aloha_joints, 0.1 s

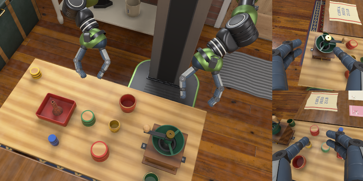R joints 21 -15 105 64 -83 28, 503 -205 265, 79 21 -57, 26 -97 0, 38, tips 0 -28 145, 12 27 146, -12 27 147. L joints -2 -22 119 46 -55 63, 497 152 305, 77 4 -64, 5 -100 0, 69, tips 0 44 145, 12 -43 147, -12 -43 147. Torso joints 840. Base. Camera 927 78 990, -49 -14 -86, -32 95 3
[-0.031, -0.378, 2.084, 0.799, -0.964, 1.107, 0.55, 0.000, 0.044, 0.145, 0.012, -0.043, 0.147, -0.012, -0.043, 0.147, 0.363, -0.261, 1.837, 1.111, -1.442, 0.490, 0.30, 0.000, -0.028, 0.145, 0.012, 0.027, 0.146, -0.012, 0.027, 0.147, 0.840, 0.000, 0.000, 0.000]

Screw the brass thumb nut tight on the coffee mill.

done
